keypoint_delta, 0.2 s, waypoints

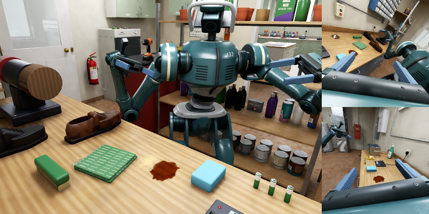R -76 170 790, 61 7 -79, -72 -35 -59, 110. L 376 145 666, -97 20 13, 9 -22 97, 110. Camera 1344, 0 37 93, 100 -1 0

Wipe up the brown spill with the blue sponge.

R500474500 L500474500
